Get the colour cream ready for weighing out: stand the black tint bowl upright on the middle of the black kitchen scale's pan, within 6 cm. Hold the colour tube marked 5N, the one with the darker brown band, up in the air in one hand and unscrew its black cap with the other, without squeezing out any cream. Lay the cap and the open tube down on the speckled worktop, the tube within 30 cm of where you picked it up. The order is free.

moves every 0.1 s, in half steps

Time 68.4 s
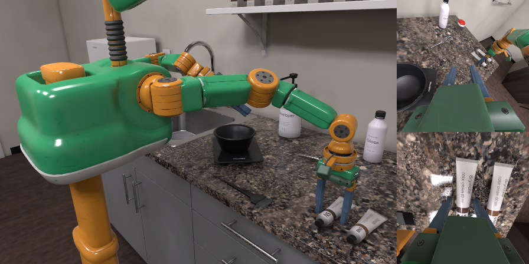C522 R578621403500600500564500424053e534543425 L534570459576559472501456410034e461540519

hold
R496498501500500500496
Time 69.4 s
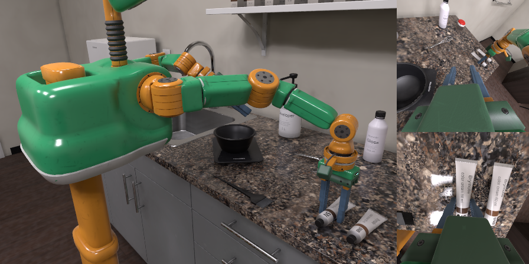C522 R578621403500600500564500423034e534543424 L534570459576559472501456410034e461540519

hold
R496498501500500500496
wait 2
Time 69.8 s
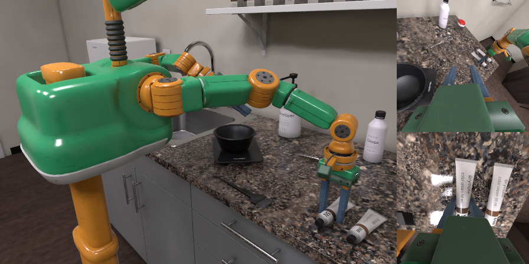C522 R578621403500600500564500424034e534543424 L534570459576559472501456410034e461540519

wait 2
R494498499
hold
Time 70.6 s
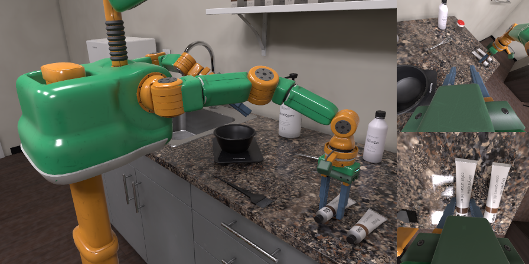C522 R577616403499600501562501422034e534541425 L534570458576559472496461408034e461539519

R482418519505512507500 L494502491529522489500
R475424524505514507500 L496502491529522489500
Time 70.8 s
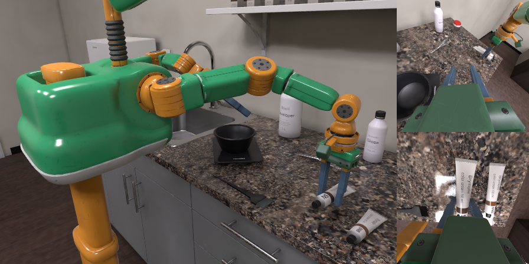C522 R576608406497600503559504419034e533536426 L534571457576559472487471405034e461538518

R475444526506518511500 L495502493529522489500
R475464526510524514500 L495504493529522489500
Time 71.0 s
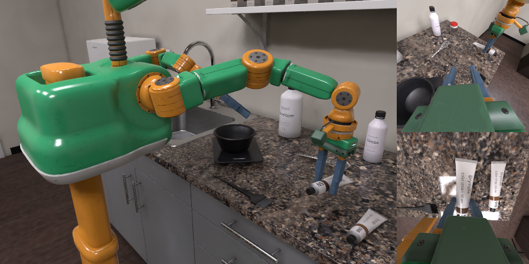C522 R573602408493600505552508415034e532532428 L534571457576559472479482404034e462537518

R475476526511528516500 L498504491527522489500
R474480528511530516500 L498504491526522491500
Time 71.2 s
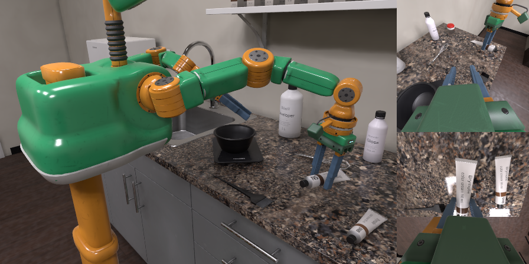C522 R571600411488599510542515410034e532531427 L534572455576559472470493405034e462535517

R472484531511530516500 L496502491529522489500
R469484537511530516500 L495502493529522489500
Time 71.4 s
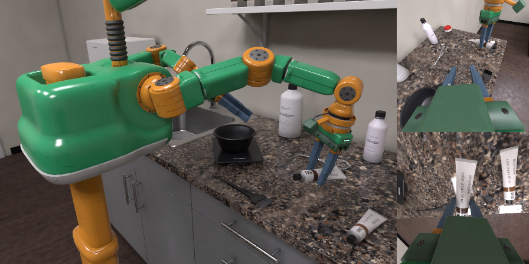C522 R568599414484597516531520407034e532530427 L534572454576559472462504407034e463534516

R468484539511528516500 L495502493529522489500
R469486537511528516500 L495502493527522489500
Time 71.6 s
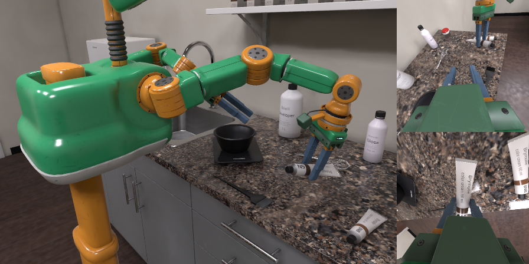C522 R565597419480596522519525405034e532529428 L534572454576559472455516412034e463532516

R471486535511530516500 L496502491527520489500
R470486537511530516500 L496502491528520491500
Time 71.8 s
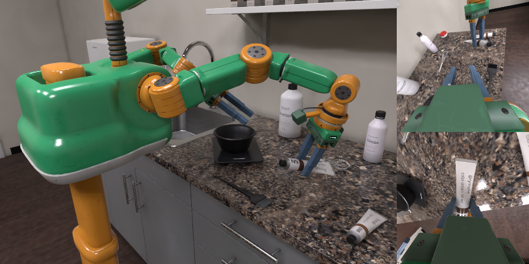C522 R563596422477593528507530405034e531529428 L534573453576559472450526418034e463531515

R470486537511528516500 L496502491529522489500
R470486537511528516500 L495502493527522489500
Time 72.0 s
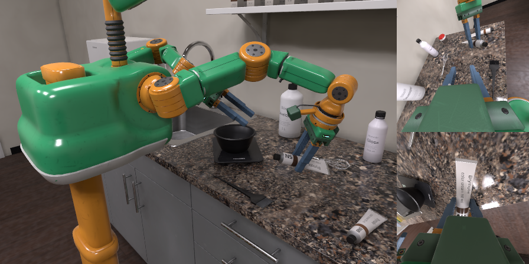C522 R560595426475591534495534406034e531528429 L534573452576558472444536425034e464529514

R470484537513530517500 L495504493527522489500
R470484537511530516500e496484501 L495504493529522489500
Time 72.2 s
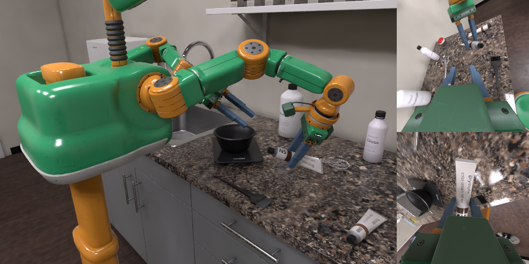C522 R557593430474587541482537409034e530526430 L534574451576558472440546434034e464527513

R471484535511530516500 L498502491529522489500
R473486536511528516500 L498502491529520489500
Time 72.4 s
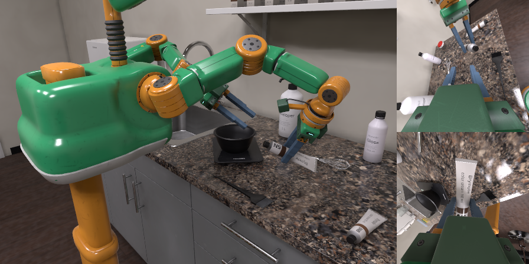C522 R554592434474584547470539413034e529524431 L534574450576559472437555445034e465526511

R473486536511528516500 L496502491526520491500
R473484536511528516500 L496502491526522491500
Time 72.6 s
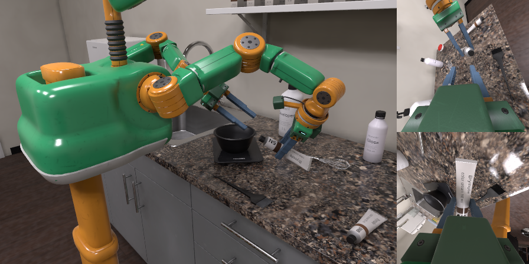C522 R552590438474580553458541419034e528523432 L534574449576559472435562455034e465524510

R473484536511530516500 L495502493529522489500
R475486534511528516500 L495502493527520489500
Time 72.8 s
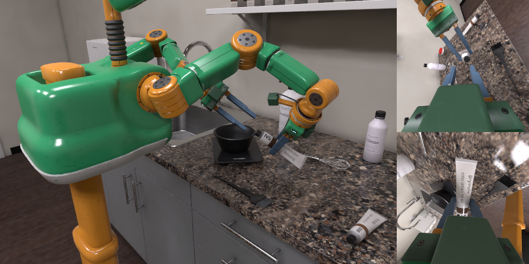C522 R549589442475577559447541426034e526521433 L533575449576559472435569468034e465522509

R484490521506516511500 L495502495516512493500
hold
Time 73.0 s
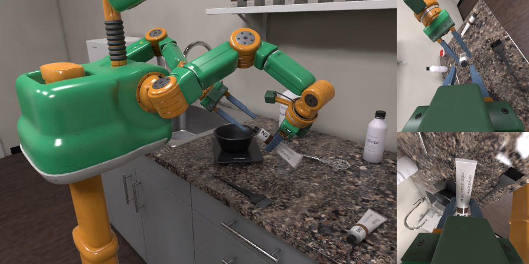C522 R548588444475575562442540429034e526520434 L533575448576558472435572473034e466521508

hold
hold
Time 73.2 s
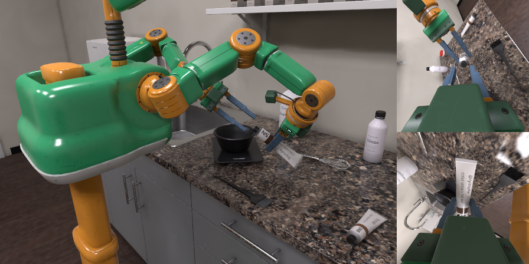C522 R548588444475575562442540429034e526520434 L533575448576558472435571473034e466521508

hold
L506508491511508498500
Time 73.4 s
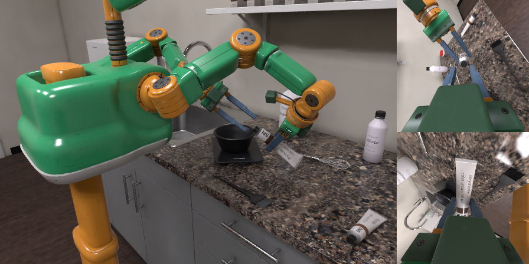C522 R548588444475575562442540429034e526520434 L534575448576559472435572474034e466521508

L514514480522518494500e513484462
L518516479524520492500e513478454
